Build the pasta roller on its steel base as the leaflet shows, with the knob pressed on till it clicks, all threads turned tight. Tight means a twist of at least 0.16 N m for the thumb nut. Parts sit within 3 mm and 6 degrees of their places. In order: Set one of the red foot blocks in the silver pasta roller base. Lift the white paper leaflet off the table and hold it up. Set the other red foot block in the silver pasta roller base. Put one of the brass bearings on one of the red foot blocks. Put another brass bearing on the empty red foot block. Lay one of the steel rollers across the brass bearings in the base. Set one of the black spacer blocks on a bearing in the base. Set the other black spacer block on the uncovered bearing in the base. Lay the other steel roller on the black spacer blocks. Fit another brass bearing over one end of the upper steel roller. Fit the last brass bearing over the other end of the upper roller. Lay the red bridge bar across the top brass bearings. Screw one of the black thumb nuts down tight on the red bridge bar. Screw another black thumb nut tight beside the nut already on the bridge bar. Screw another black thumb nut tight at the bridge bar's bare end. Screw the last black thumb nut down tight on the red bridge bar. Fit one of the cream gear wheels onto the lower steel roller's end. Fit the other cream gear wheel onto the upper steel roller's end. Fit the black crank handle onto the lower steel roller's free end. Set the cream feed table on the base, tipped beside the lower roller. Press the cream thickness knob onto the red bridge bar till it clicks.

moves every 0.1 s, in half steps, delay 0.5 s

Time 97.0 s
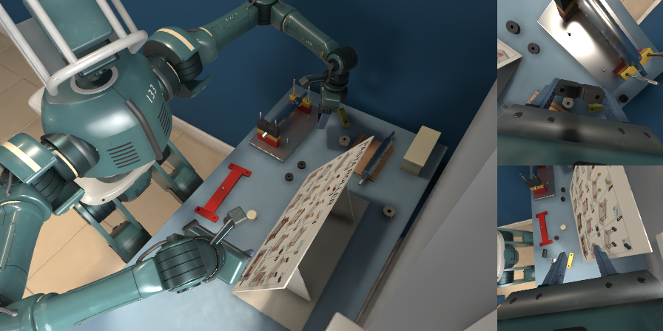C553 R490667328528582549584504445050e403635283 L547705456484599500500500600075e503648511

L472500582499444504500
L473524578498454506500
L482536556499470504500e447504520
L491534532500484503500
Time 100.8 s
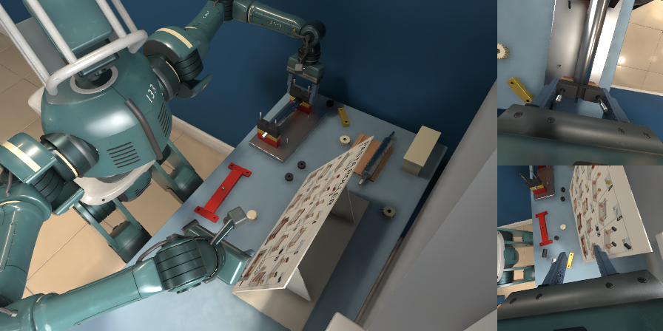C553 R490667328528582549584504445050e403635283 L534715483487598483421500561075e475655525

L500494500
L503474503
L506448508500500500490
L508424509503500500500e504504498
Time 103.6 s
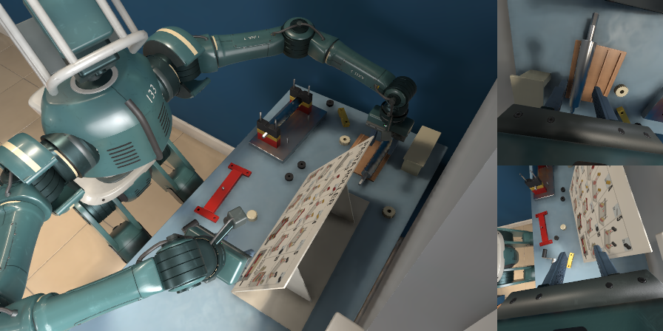C553 R490667328528582549584504445050e403635283 L589717427500600500419500559048e528650469

L494542498
L497542500
L500536500
L500526500
L500514500
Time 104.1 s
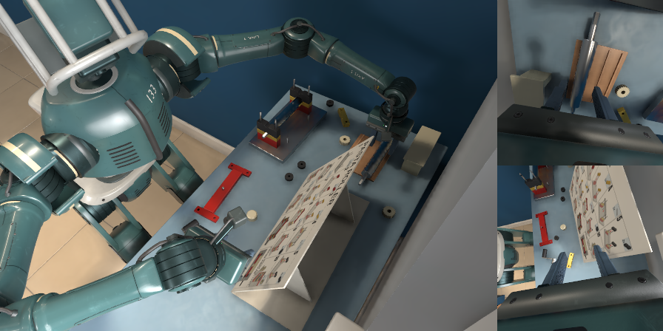C553 R490667328528582549584504445050e403635283 L589720427500600500419500558048e528651469

hold
hold
L500500500500500500471
hold
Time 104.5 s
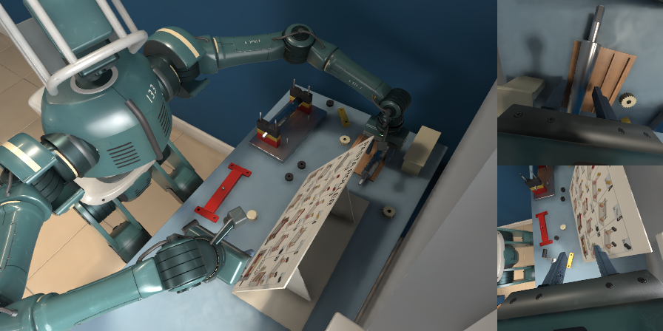C553 R490667328528582549584504445050e403635283 L588728427500600500419500558048e528654468

hold
hold
hold
hold
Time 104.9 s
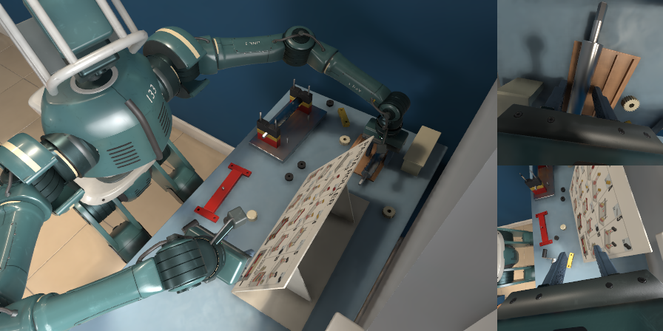C553 R490667328528582549584504445050e403635283 L588729427500600500418500558048e528655467

hold
hold
L495478503
L486456509
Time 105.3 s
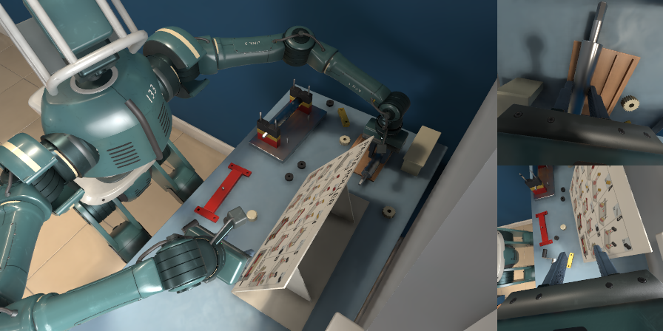C553 R490667328528582549584504445050e403635283 L588729427500600500418500558030e528655467

L466440520
L445438532
L434442541
L430448540
L430450540500502500500
L430450540
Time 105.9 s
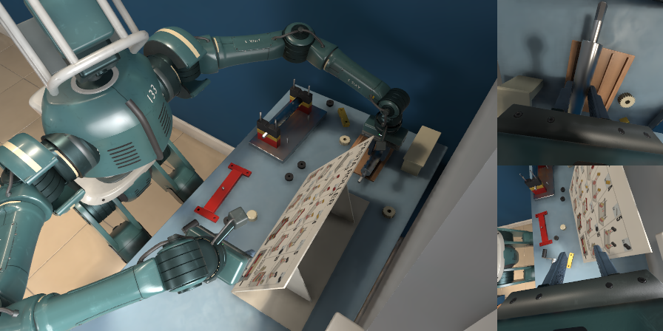C553 R490667328528582549584504445050e403635283 L586724428500600500419500558030e527651474

L429452541
L429452541499502501500
L432452541
L432452541
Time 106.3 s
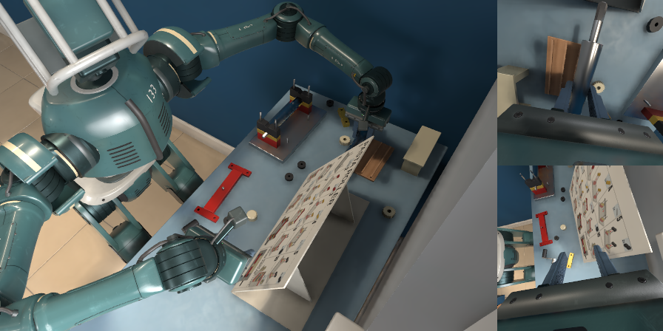C553 R490667328528582549584504445050e403635283 L572712437500600500419500558030e519647492

L429454541
L426456541501502501500
L423466541
L420476539e434522541
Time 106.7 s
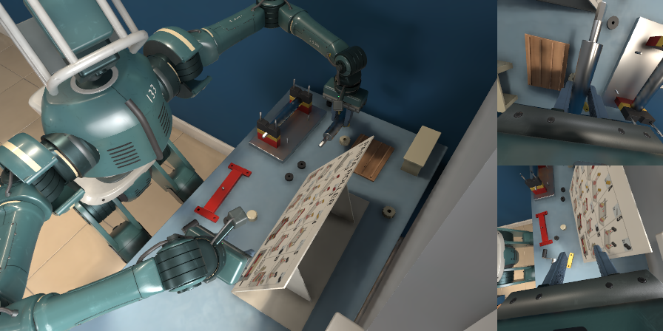C553 R490667328528582549584504445050e403635283 L556702446501600500420501559030e508647506

L415488532499502501500e433528537
L415500523e434526532
L430524515e442518526
L451548510e452512518
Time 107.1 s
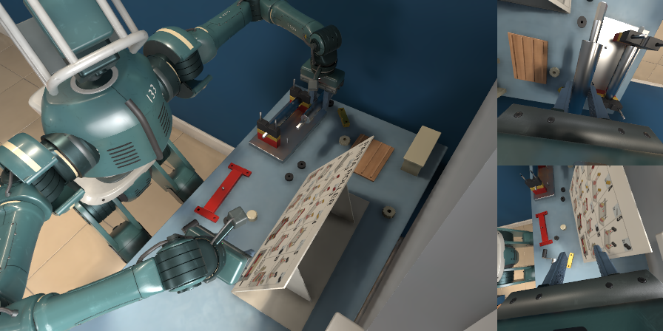C553 R490667328528582549584504445050e403635283 L541693455501600500420501560030e495649516

L475554504e471508509
L492544501e488498505
L499524501
L500504500
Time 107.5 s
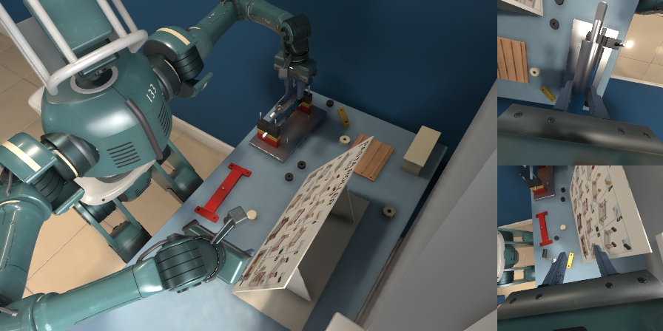C553 R490667328528582549584504446050e403636283 L523692461501600499421501561030e481654523

hold
hold
hold
L509500511
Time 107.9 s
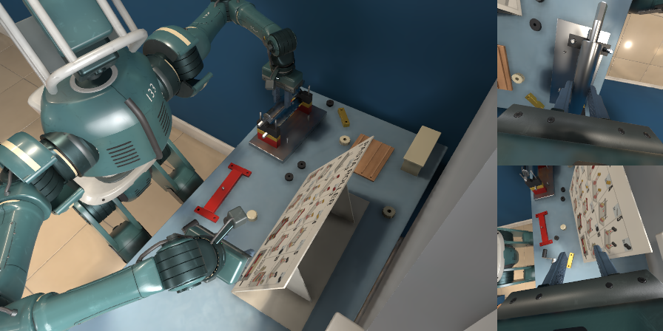C553 R490667328528583549584504445050e403636283 L518704462500600500421500561030e477655525

L517506520500500497500
L514516518
L505522510
L500520503
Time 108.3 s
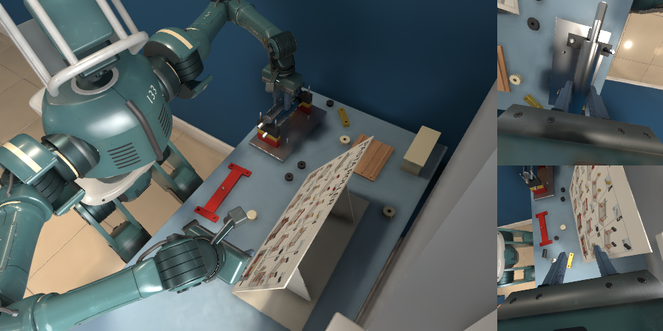C553 R490667328528582549584504445050e403636283 L518704462500600500421500561030e477655525

L500514500
L500508500
L500504500
hold
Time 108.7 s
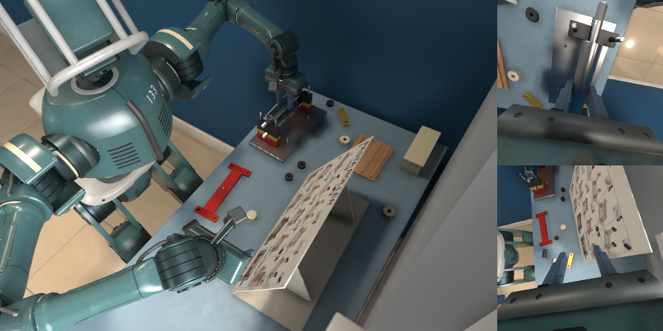C553 R490667328528582549584504445050e403636283 L521708466501600500421501561030e474654525

hold
L500504500500500500511
hold
hold
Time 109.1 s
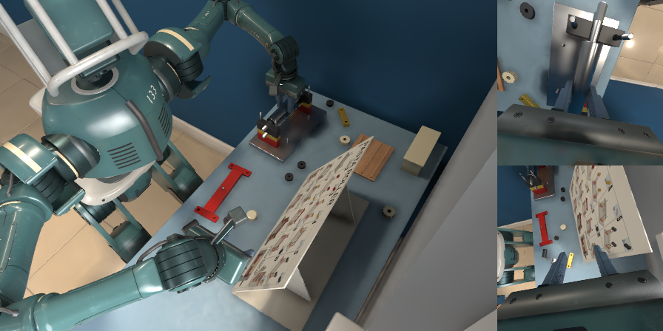C553 R490667328528582549584504445050e403636283 L521710466501600500421501561030e474654525

hold
L499486499
L500464500e503506497
L511446494500504500500e515506495
L529436486500508500500e539498486
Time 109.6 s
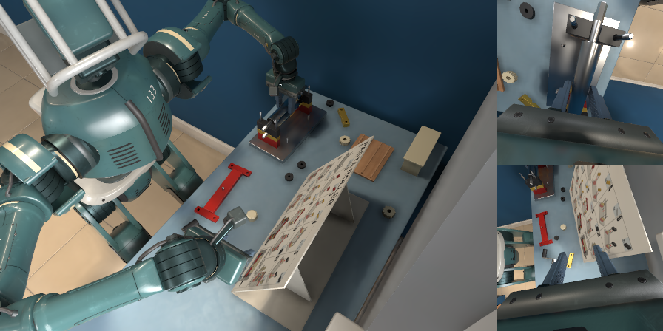C553 R490667328528582549584504445050e403636283 L521711466501600500421501561041e474654525

L551446473501516501510e567488476
L571470459501524501500
L581490457500530500516
L584504465500532500500
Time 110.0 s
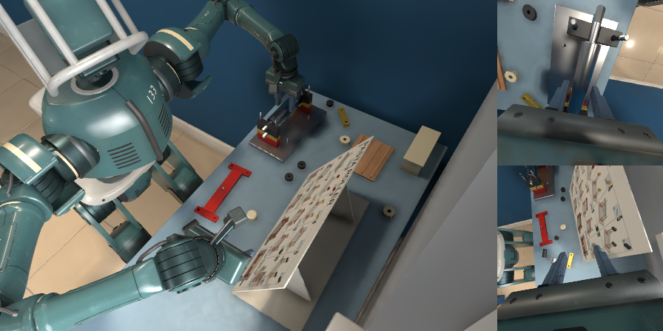C553 R490667328528582549584504445050e403636283 L521706466501600500421501561041e476655525

L580518482500532500513
L577530501500532500500
L570538517500532500513
L563544532501532499500
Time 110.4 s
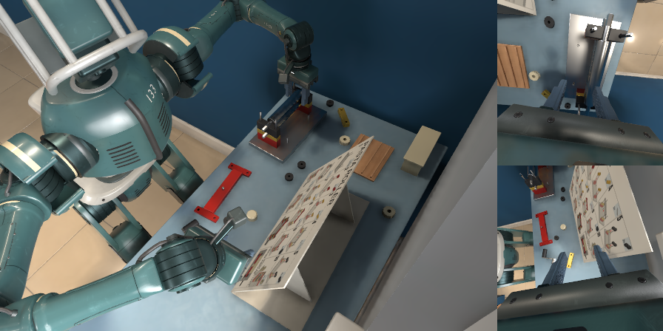C553 R490667328528582549584504445050e403635283 L536696457501600500433501574059e492651518

L557550545501532499513
L553554552500532500500
L551556554499532499500
L550558552499528499500
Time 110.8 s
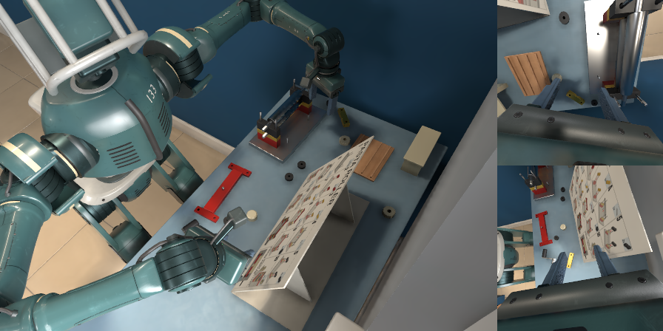C553 R490667328528582549584504445050e403635283 L553702457500600500453500588081e502648511

L539556543500520500500
L523550526501512499500
L509534511
L502514504
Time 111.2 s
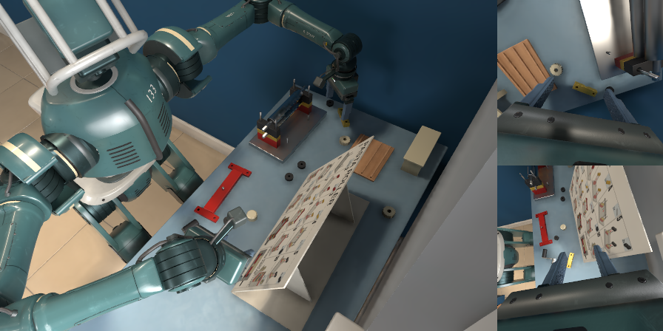C553 R490667328528582549584504445050e403635283 L563712466500600500473500596094e504648510

hold
hold
hold
L499518499
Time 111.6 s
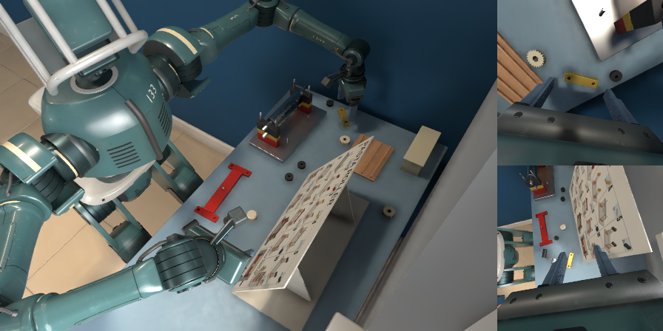C553 R490667328528582549584504445050e403635283 L571723473500600500486500599094e506649507

L499536499
L500538500500502503500
L500530500
L500518500500500500500
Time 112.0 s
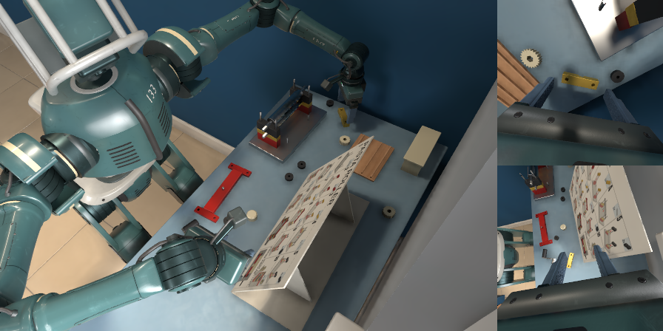C553 R490667328528582549584504445050e403635283 L571724473501600500486500599094e506649507

hold
hold
L500500500500500500471
hold
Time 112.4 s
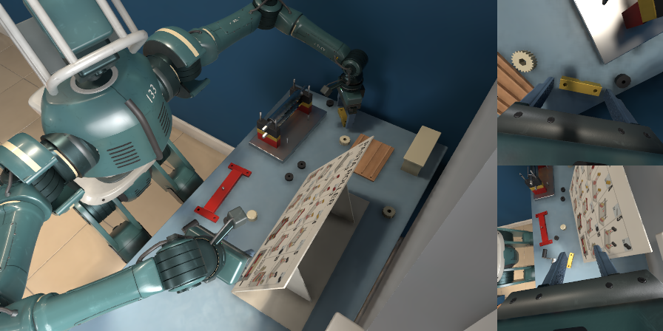C553 R490667328528582549584504445050e403635283 L571732473499600500487500599094e508650505

hold
hold
hold
hold
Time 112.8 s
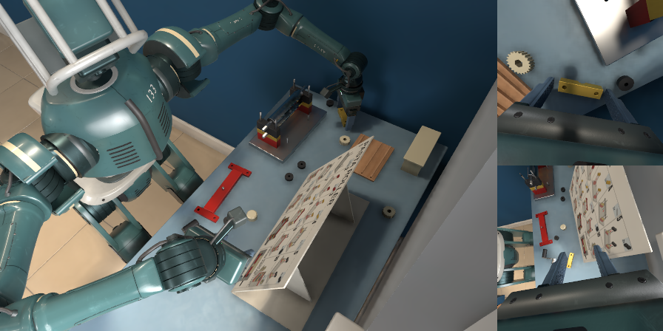C553 R490667328528582549584504445050e403635283 L571732473500600500486500599092e508651505

hold
hold
L496476502500498500500
L492452503500494500500
